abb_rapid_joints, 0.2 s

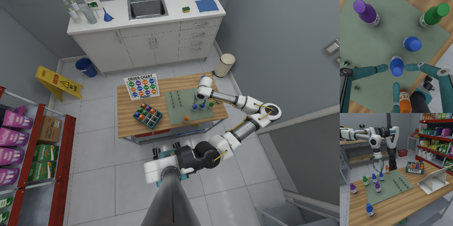R joints 122 75 -125 130 91 -81 -128, 441 -357 938, 0 0 -100, -100 0 0, 42, tips 0 -27 200, 24 14 199, -23 14 199. Torso joints 353. Base. Camera 62 -24 1853, 36 -8 -93, -24 -97 -1
MoveAbsJ [121.7,75.4,-124.6,130.0,91.4,-81.3,-127.7], vmax, fine, tool0;
g_MoveTo 41.7;
Set_thumb [0.0,-27.2,199.5];
Set_index [23.8,13.8,199.2];
Set_middle [-23.5,13.7,199.4];
Set_torso [353.2];
Set_base [0.0,0.0,0.0];

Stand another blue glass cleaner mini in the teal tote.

MoveAbsJ [120.2,75.3,-125.4,130.1,89.7,-79.8,-127.4], vmax, fine, tool0;
g_MoveTo 36.7;
Set_thumb [0.0,-23.2,199.5];
Set_index [20.7,12.3,199.2];
Set_middle [-20.5,11.7,199.4];
Set_base [0.1,-0.2,0.0];
